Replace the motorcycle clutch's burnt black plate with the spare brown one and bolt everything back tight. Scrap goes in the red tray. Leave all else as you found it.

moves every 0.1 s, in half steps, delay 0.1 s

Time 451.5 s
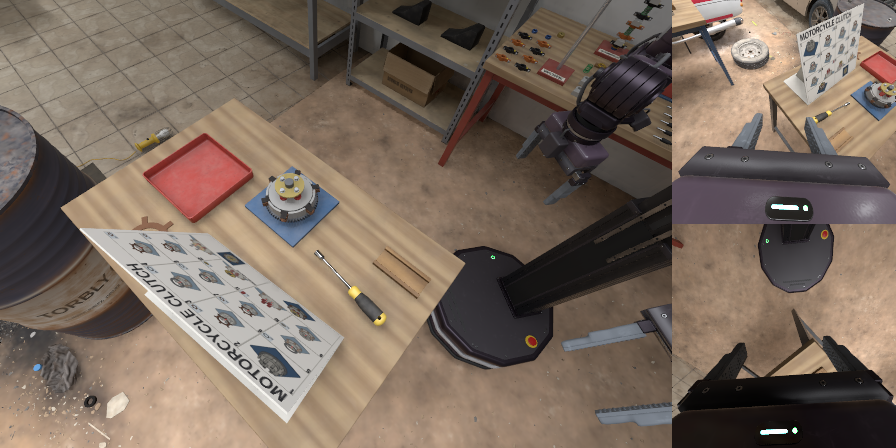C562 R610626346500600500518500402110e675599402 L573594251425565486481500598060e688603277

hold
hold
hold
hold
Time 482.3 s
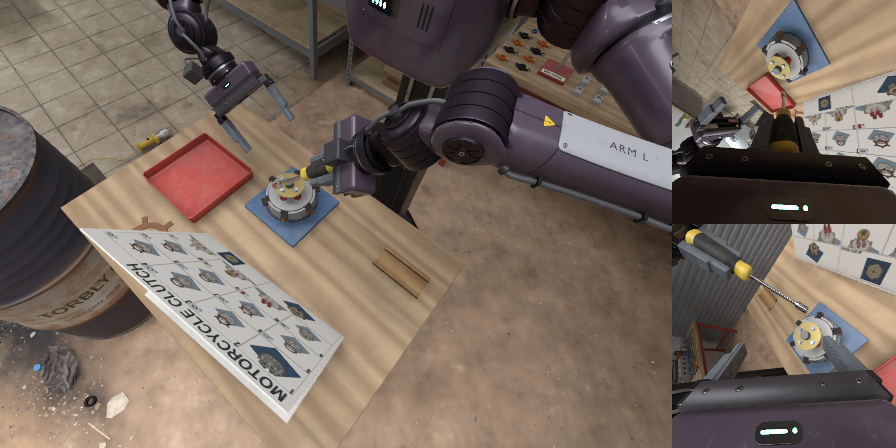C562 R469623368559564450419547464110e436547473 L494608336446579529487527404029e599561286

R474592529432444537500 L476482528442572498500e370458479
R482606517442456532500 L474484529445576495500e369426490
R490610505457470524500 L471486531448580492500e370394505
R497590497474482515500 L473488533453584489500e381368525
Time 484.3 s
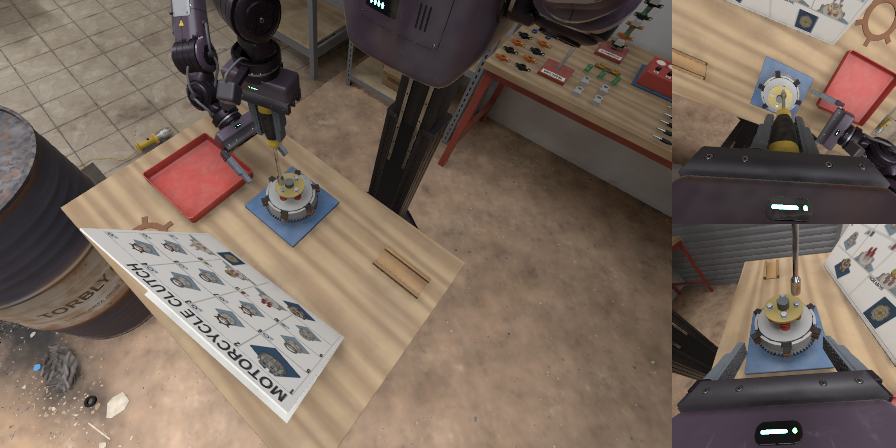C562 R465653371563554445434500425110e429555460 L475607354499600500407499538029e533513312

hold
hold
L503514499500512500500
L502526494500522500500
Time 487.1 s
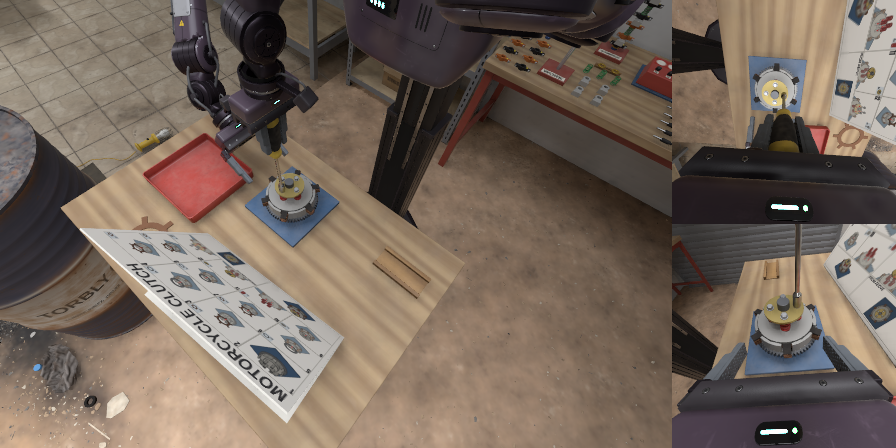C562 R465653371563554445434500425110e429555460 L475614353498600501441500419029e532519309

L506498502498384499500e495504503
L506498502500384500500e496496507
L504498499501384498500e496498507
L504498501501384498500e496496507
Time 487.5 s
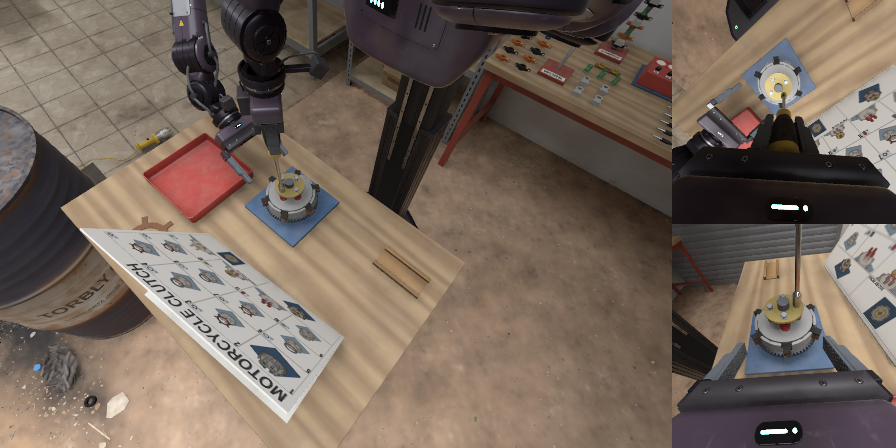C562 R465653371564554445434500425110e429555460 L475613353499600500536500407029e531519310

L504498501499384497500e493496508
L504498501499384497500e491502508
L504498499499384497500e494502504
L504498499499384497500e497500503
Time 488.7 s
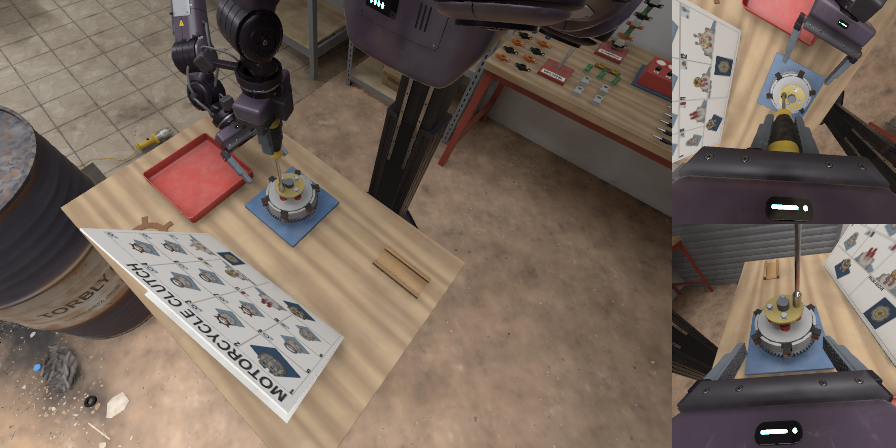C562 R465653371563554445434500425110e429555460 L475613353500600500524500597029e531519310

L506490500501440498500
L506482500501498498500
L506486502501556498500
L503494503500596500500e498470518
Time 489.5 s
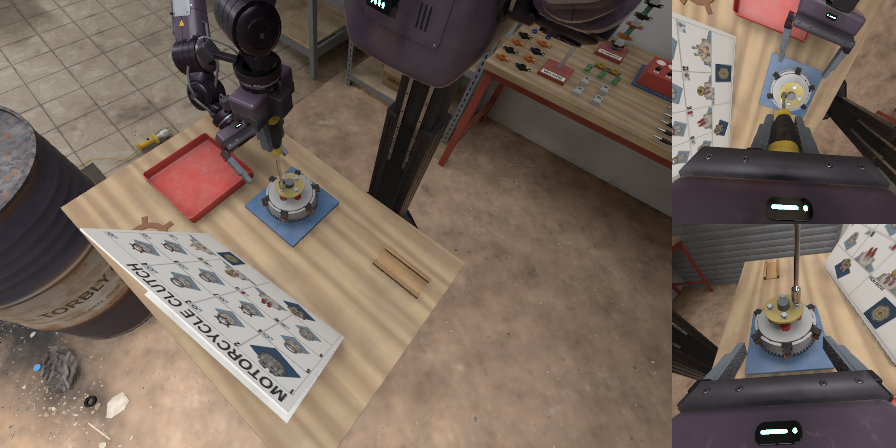C562 R465653371563554445434500425110e429555460 L475611353500600500555499583029e532513313

L504498501499614502500
L506498500499614502500e502470526
L506498500499614502500
L504498499499614502500
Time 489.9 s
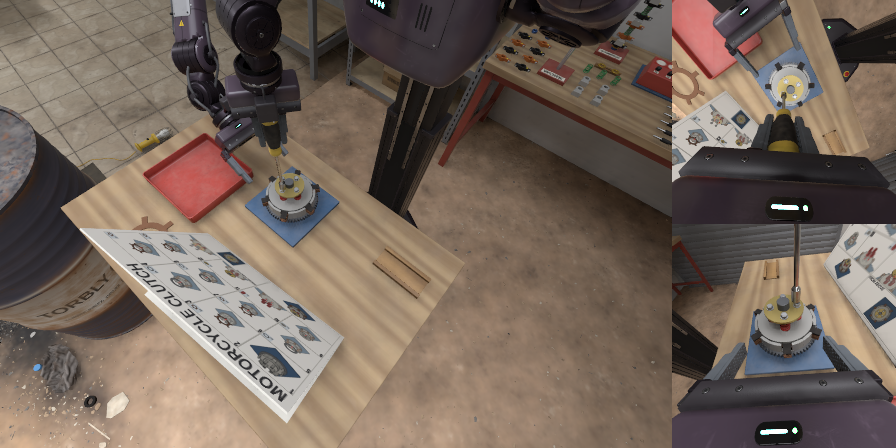C562 R465653371564554445434500425110e429555460 L475611353500600500599500511029e532506318

L504498499500614500500e502470534
L503498499498614499500
L504498499499614502500
L504498499499616502500
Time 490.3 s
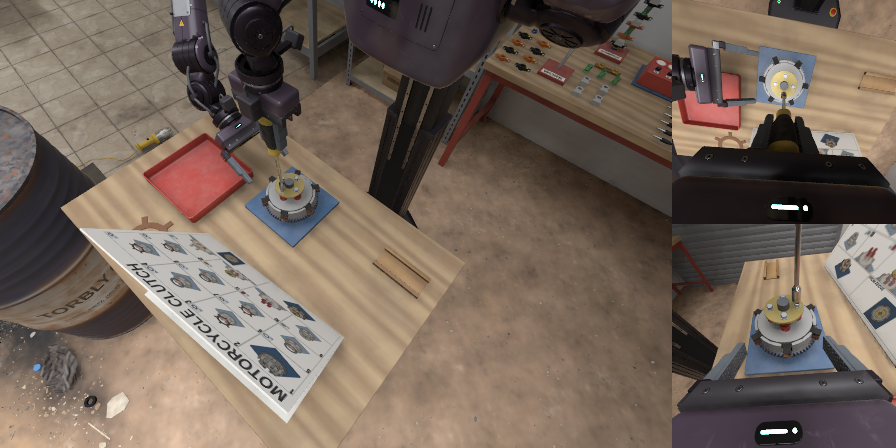C562 R465653371564554445434500425110e429555460 L475611353500600499565500424029e534498326

L504498499500614500500
L503498499500614500500e500488521
L503498499500614500500e498498506
L503498499500614500500e497506495
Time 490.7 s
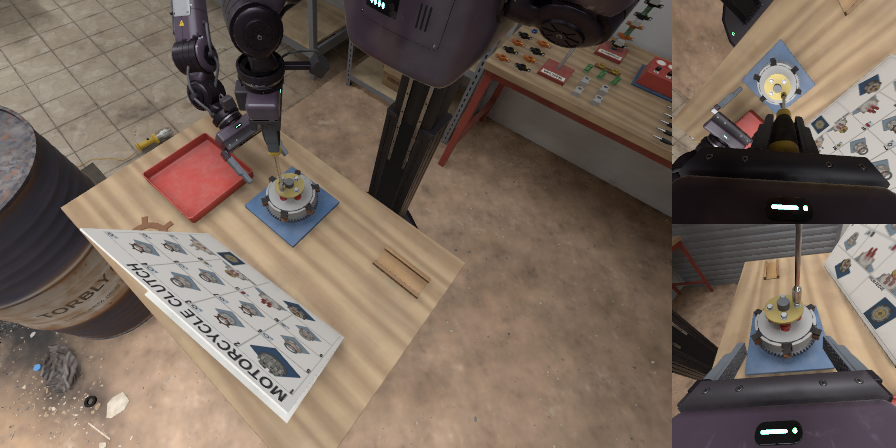C562 R465653371563554445434500425110e429555460 L475611353499600500483500401029e535495330

L503498499499614502500e497506495
L503498499499614502500e497502503
L504498501500614500500e495502503
L502498501500616500500e494506498
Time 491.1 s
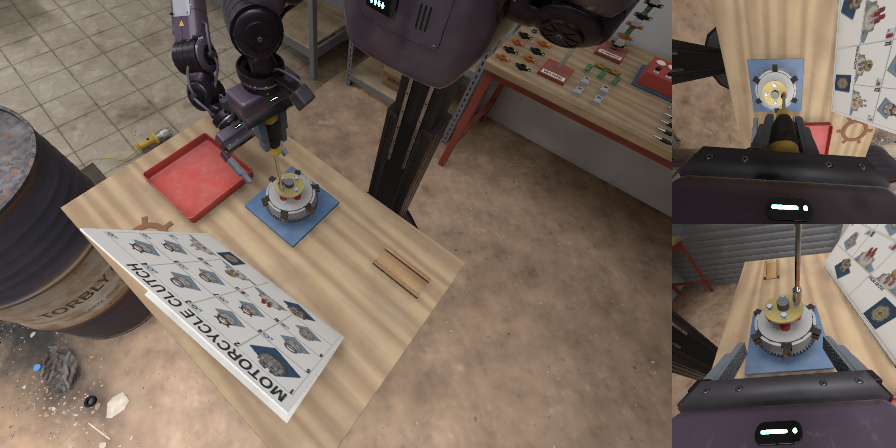C562 R465653371563554445434500425110e429555460 L475611353498600500420499440029e535495329

L502498501500614500500e494506498
L502500501500606500500e494504504
L504502501500566500500
L504504501500524500500
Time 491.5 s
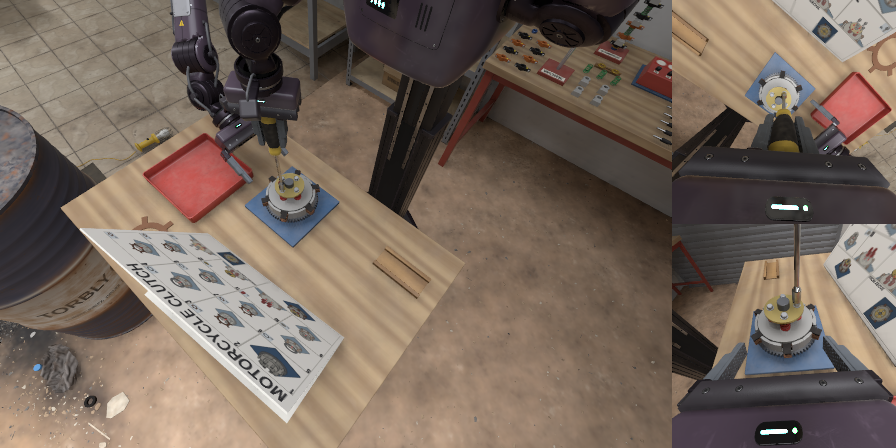C562 R465653371564554445434500425110e429555460 L475612353499600501404499526029e534495330

L504504501e493510496
L504508499e491514489
Le492512491
L503508499
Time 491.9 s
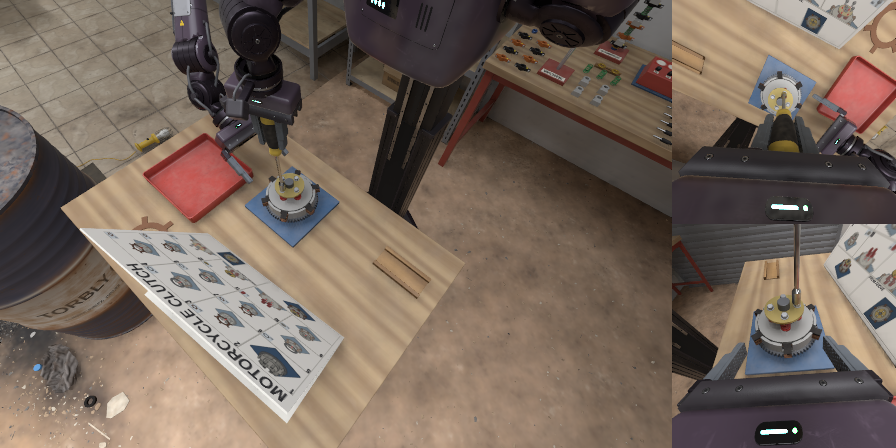C562 R465653371563554445434500425110e429555460 L475612353500600501405499531029e534496329

hold
hold
L503500499499510502500
L501494498499520502500
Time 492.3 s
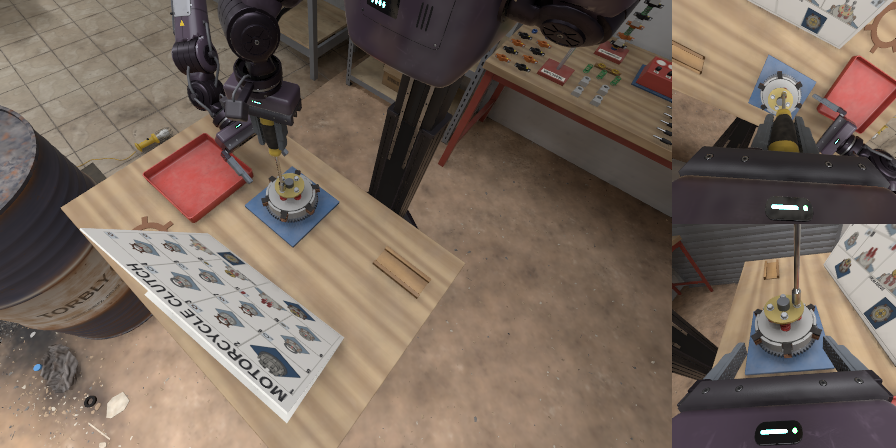C562 R465653371563554445434500425110e429555460 L475612353500600501405500532029e534496329

L501496498
L504500501
L506504502500490500500
L504504501500480500500
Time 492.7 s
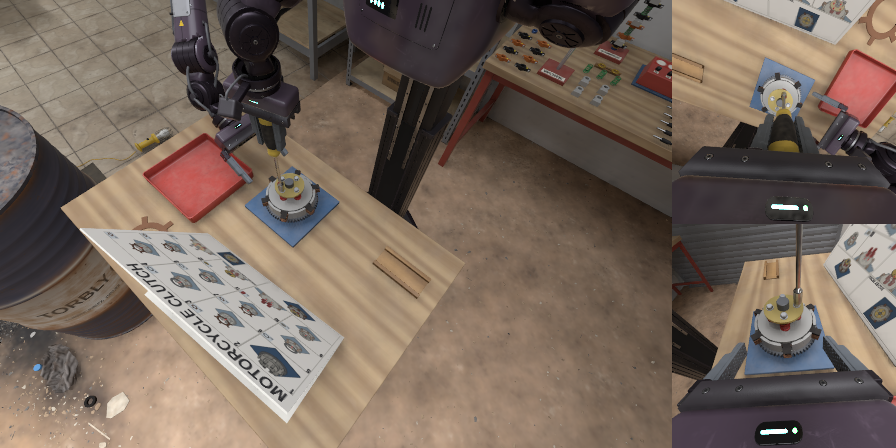C562 R465653371564554445434500425110e429555460 L475612353499600501408499538029e534496329

L503502499500476500500
L503502499500476500500
hold
hold
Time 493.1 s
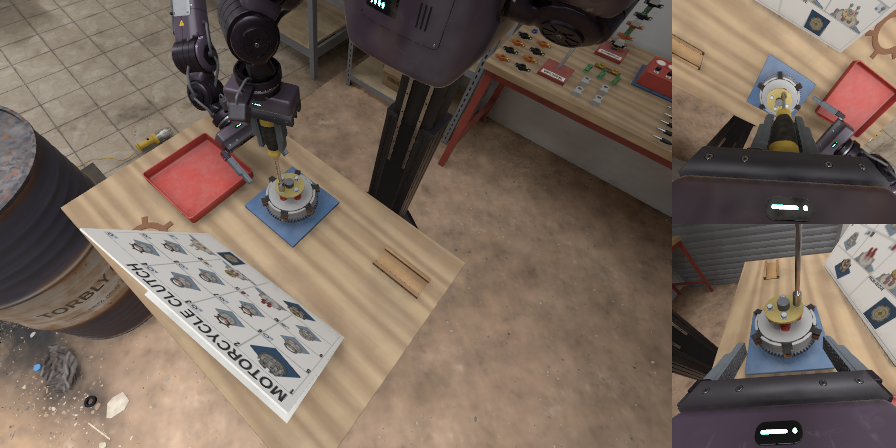C562 R465653371563554445434500425110e429555460 L475613353500600502403499524029e533497327

hold
L504498499500452500500
L504498499500406500500
L504498499500392500500
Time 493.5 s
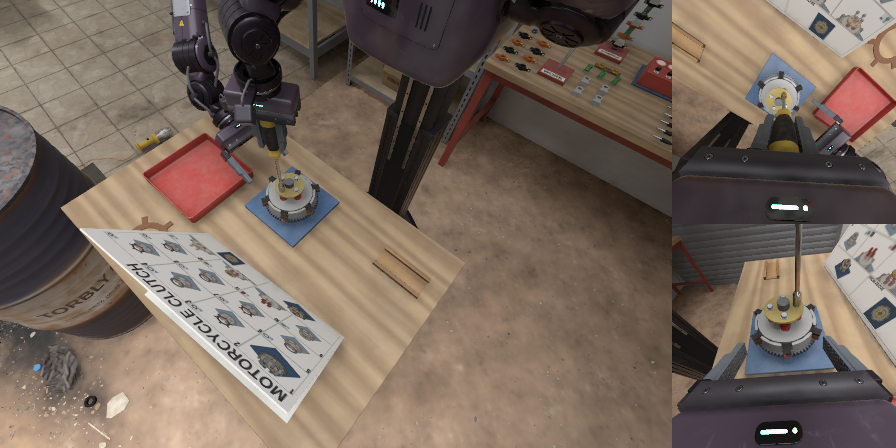C562 R465653371563554445434500425110e429555460 L475613353499600501400499498029e533500324

L506500500500392500500
L506500500500392500500
L504500501500392500500
L504498501500390500500
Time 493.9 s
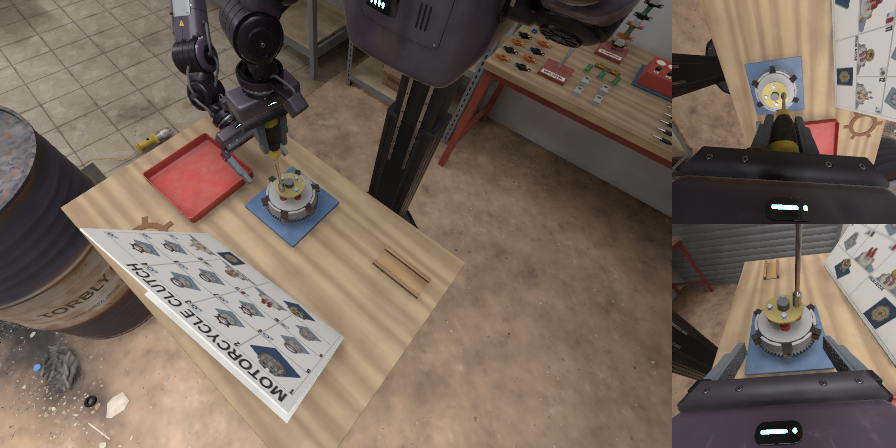C562 R465653371563554445434500425110e429555460 L475613353499600501434500425029e533507317

L504498501499390502500e495528482
L504498501499392502500
L502498501499392502500
L502498501500390500500
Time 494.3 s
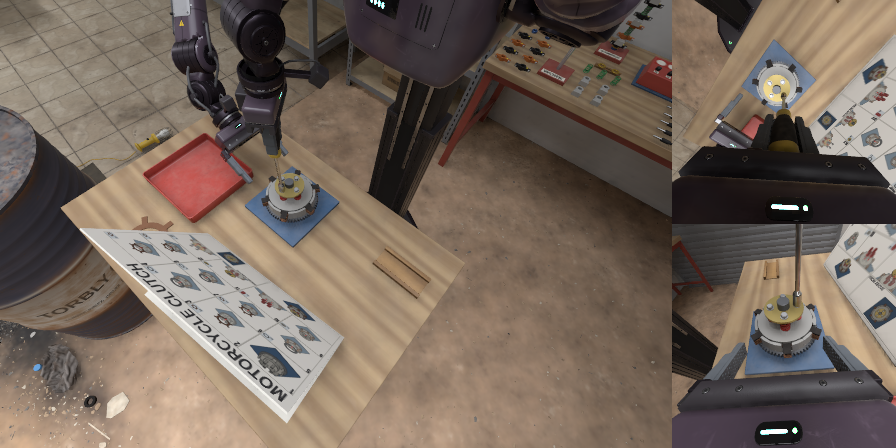C562 R465653371563554445434500425110e429555460 L475613353499600500511500401029e532513313

L502500501500390500500e492526491
L502500501499392502500
L502498501497392501500e492516499
L502498501498392499500e492506506
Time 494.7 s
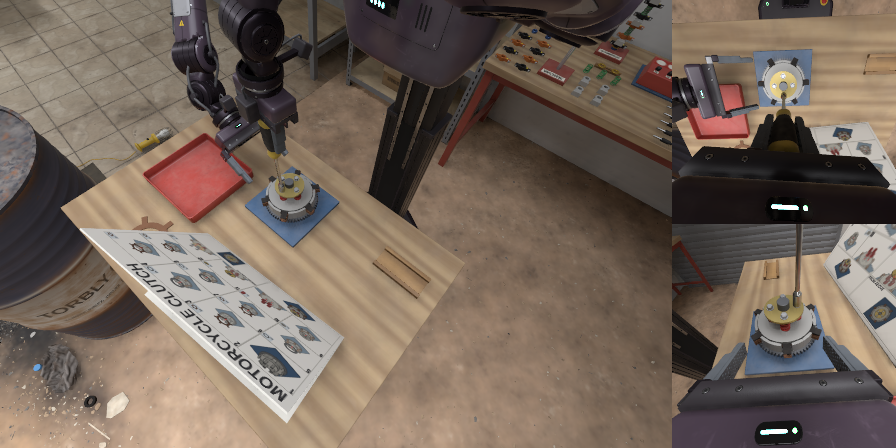C562 R465653371563554445434500425110e429555460 L475613353499600500581501441029e531519310

L502498501498390499500e494492511
L502498501498390499500e494500506
L502498501498392499500e494500506
L503498499500392500500e494504504
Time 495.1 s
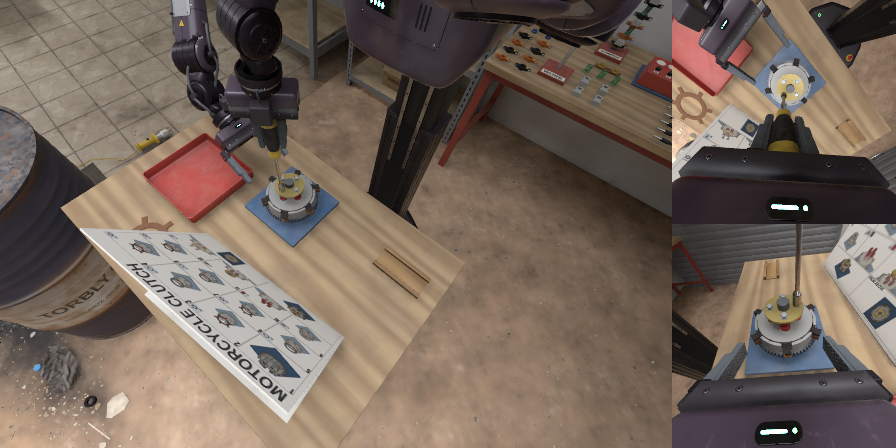C562 R465653371563554445434500425110e429555460 L475613354500600500600500510029e530519311

L503498499500390500500e496498505
L503498499500390500500e497502503
L503498499498392499500e496500505
L503498499498392499500e496506501
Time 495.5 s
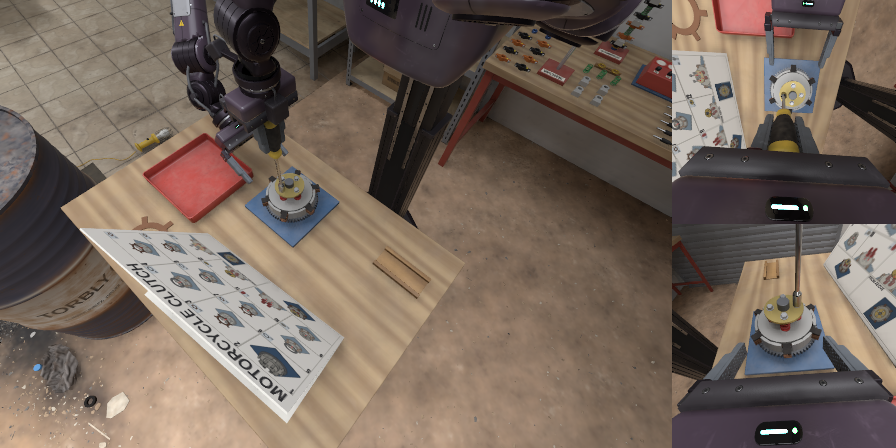C562 R465653371563554445434500425110e429555460 L474613353501600501551499586029e530519311

L503498499500400500500
L504490499500444500500e499520491
L504484499500498500500
L504486499500556500500
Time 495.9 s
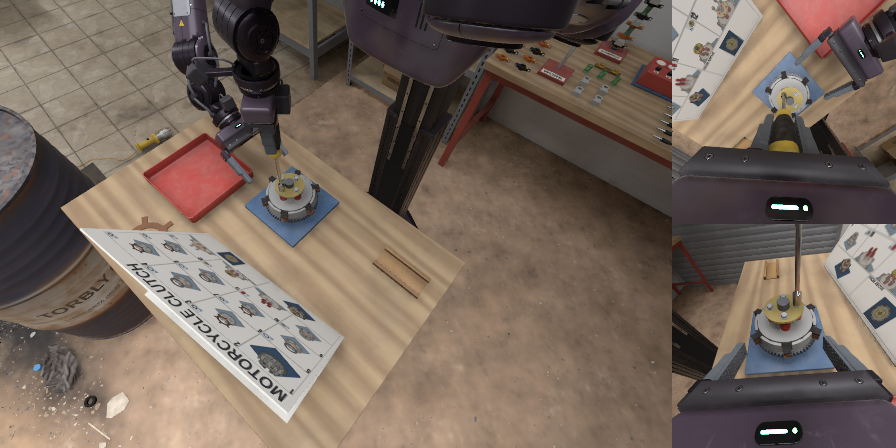C562 R465653371564554445434500425110e429555460 L474612353501600501499499600029e530521309

L503494503500596500500
L505498504499612502500e500470519
L505498504499614502500
L504498499499614502500
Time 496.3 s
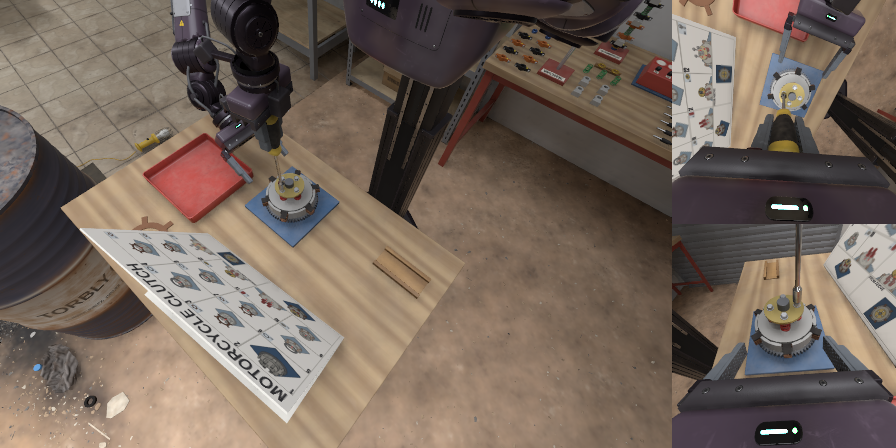C562 R465653371563554445434500425110e429555460 L474611353501600500556500583029e531517312

L504498499500614500500e502468521
L504498499500614500500
L506498502497612501500
L506498502499614502500e504468527
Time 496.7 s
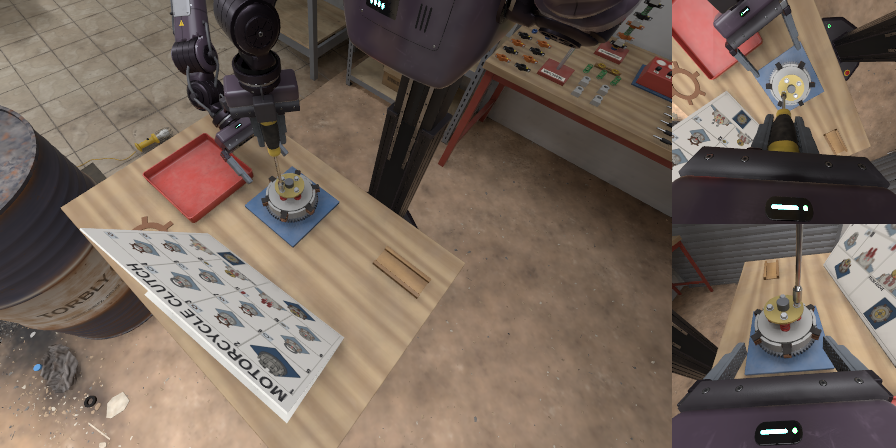C562 R465653371563554445434500425110e429555460 L475611353500600500599500511029e532510316

L506498500500614500500
L505498497500614500500
L504498499499614502500e504470528
L503498499499614502500
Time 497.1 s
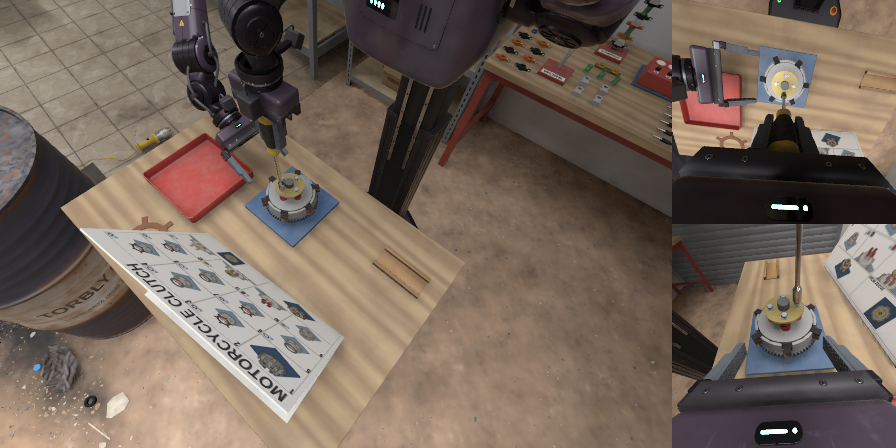C562 R465653371563554445434500425110e429555460 L475611353499600499572500431029e533503321

L505498497500614500500
L504498499500614500500
L503498499499614502500
L503498499499614502500e500490519
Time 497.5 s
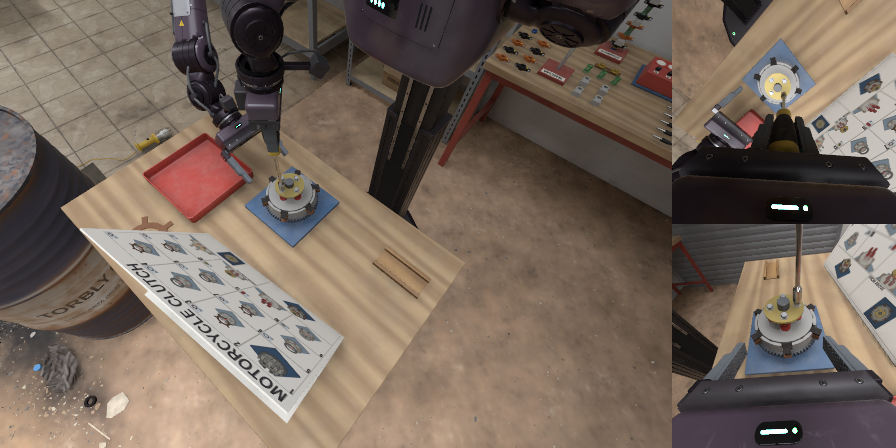C562 R465653371563554445434500425110e429555460 L475611353499600500483500402029e535495328

L503498499500614500500e496500505
L503498499500614500500e494506498
L501498498500616500500e495508496
L503498499500616500500e495504503
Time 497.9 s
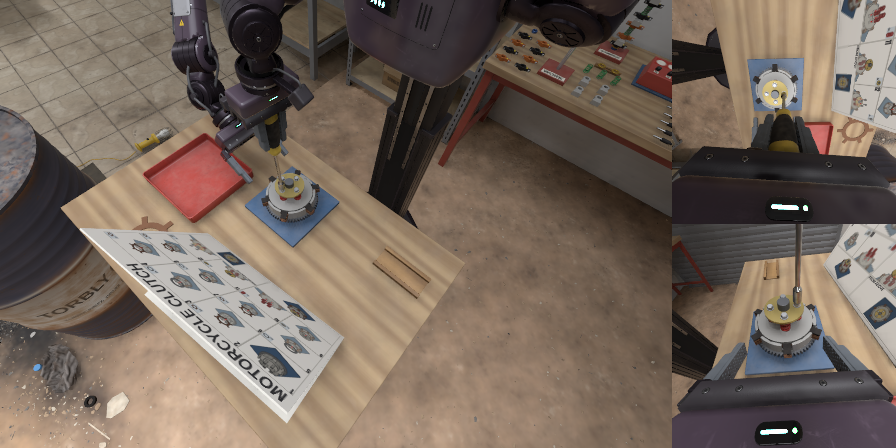C562 R465653371563554445434500425110e429555460 L475611353499600501414500450029e535495329

L502498501500614500500e495504503
L501498503499614502500e494506500
L501500503499608502500e493506502
L504500499500566500500
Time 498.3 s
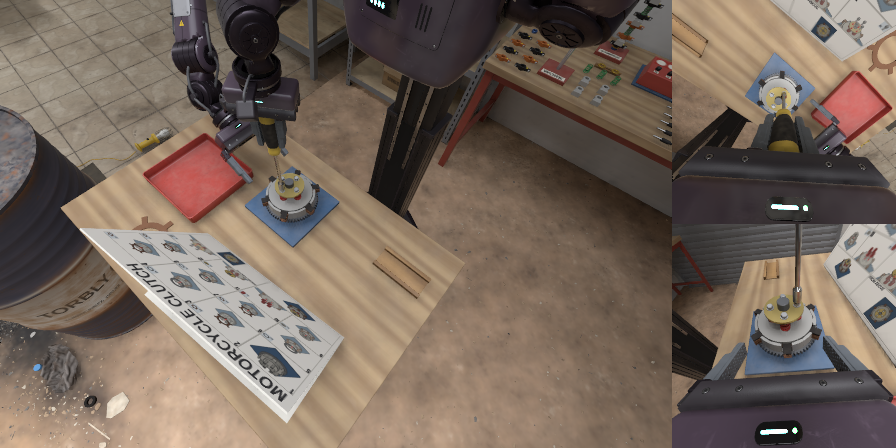C562 R465653371563554445434500425110e429555460 L475611353499600502406499534029e534496329

L504500499500522500500
L502502501
L504504501
L504504501500500500500
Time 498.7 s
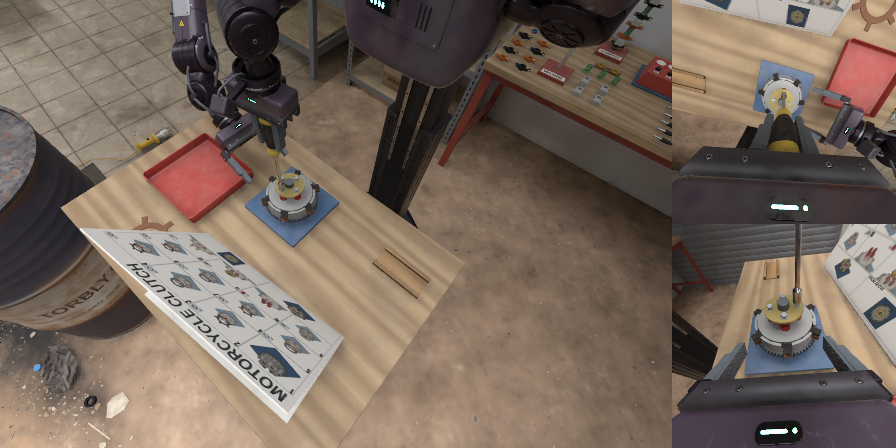C562 R465653371563554445434500425110e429555460 L475612353500600502414499551029e534496329

L504504499
hold
L504500499
hold
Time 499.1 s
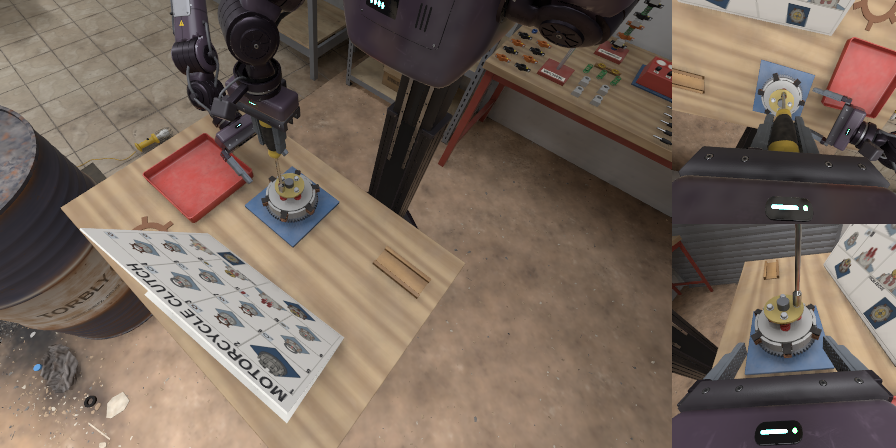C562 R465653371563554445434500425110e429555460 L475613353500600502414499551029e534496329

hold
L504498501498452499500
L504498499501402498500
L505498497501386498500
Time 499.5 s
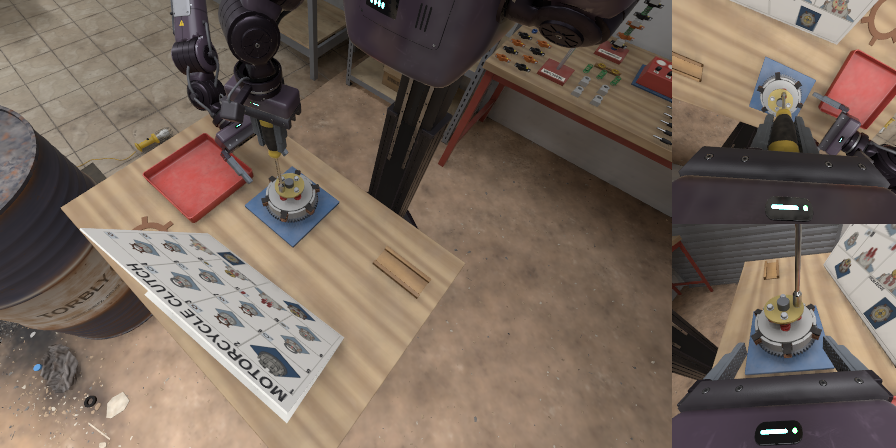C562 R465653371563554445434500425110e429555460 L475613353500600501402499517029e533499326

L504498499502386501500
L506498500500384500500
L506498502500384500500
L504498501500386500500
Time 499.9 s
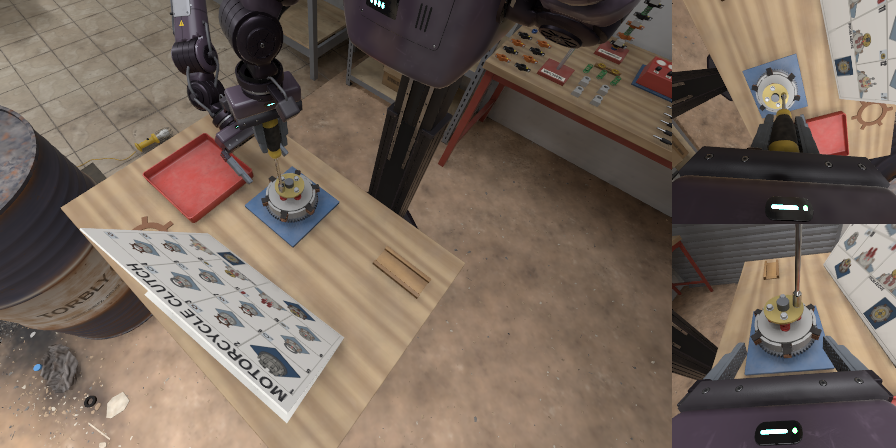C562 R465653371563554445434500425110e429555460 L475613353499600501417500444029e533504319

L503498503500386500500
L503498503500384500500e493530481
L504498501499384502500
L504498501501384503500
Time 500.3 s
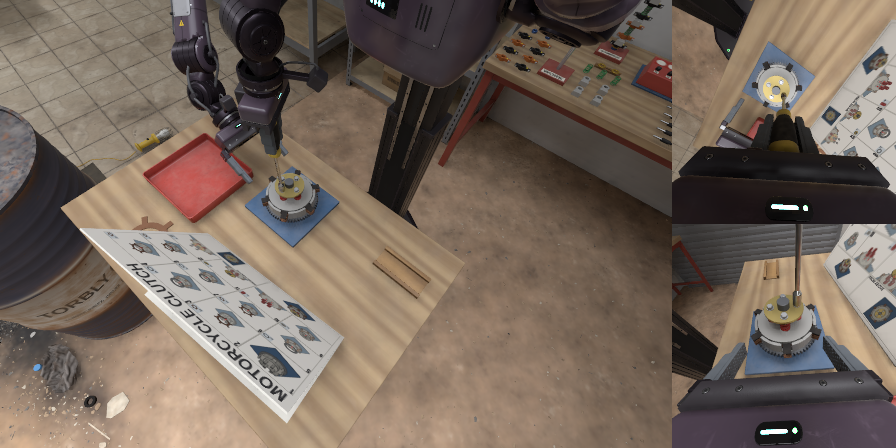C562 R465653371563554445434500425110e429555460 L475613353499600500501500400029e532512313

L502498501499384502500
L501498503500384500500e489528494
L502500501500384500500e493512502
L502500501498384499500e492508504
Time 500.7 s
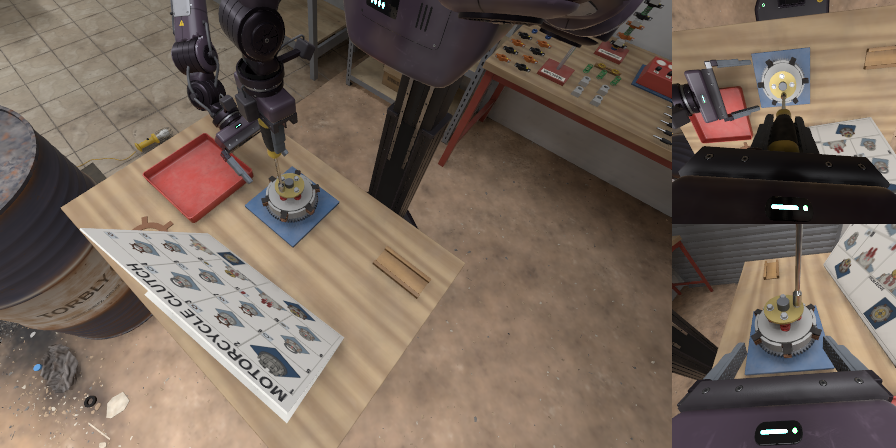C562 R465653371563554445434500425110e429555460 L475613353499600500571500429029e531518310

L502498501498384499500e493498508
L502498501498386499500e493498508
L502498501498386499500e495496509
L503498499498384499500e494502506
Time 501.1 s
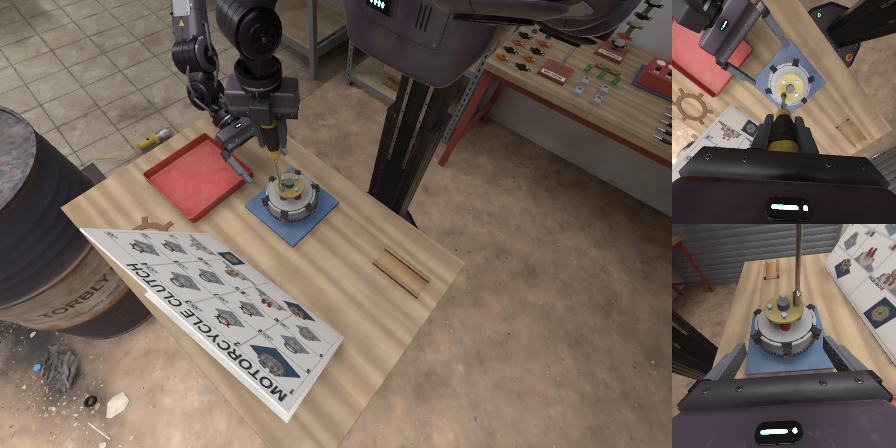C562 R465653371563554445434500425110e429555460 L475613354500600500600500509029e531518311

L503498499498384499500e496498505
L503498499498384499500e496498505
L503498499498384499500e494502504
L503498497500384500500e499496504
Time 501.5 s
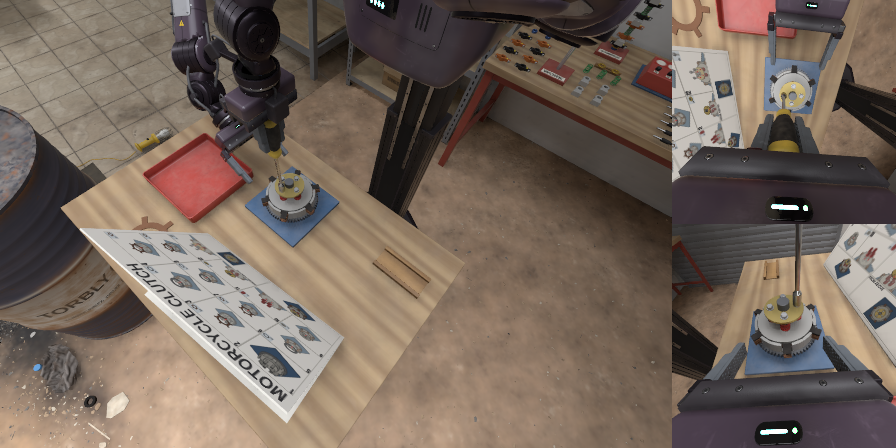C562 R465653371563554445434500425110e429555460 L474613354500600500547500588029e530518311

L503496497501394498500e499500502
L504490499500442500500
L504484499498498499500
L504486501498554499500
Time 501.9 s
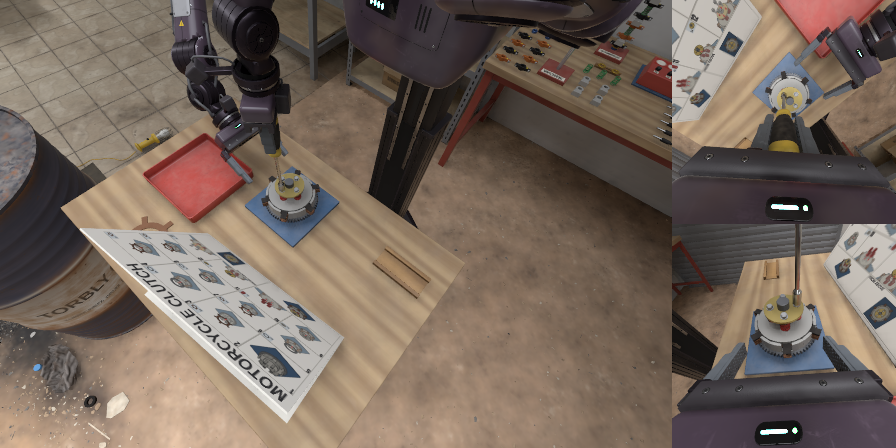C562 R465653371563554445434500425110e429555460 L474611353501600501505499600029e531517311

L503494503500594500500e498470520
L505498504500612500500
L504498501499614502500
L506498502499614502500
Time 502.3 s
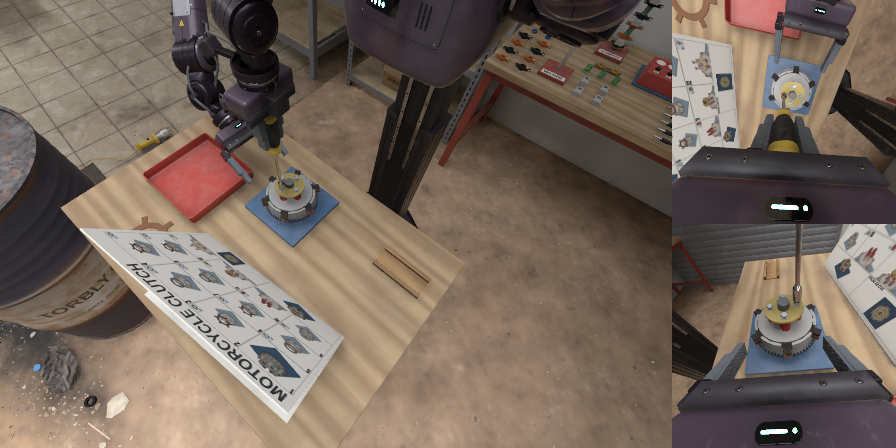C562 R465653371563554445434500425110e429555460 L474611354501600500574500567029e531511315

L506498500500614500500
L506498500498614499500
L506498502499614502500
L504498501499614502500e506470527
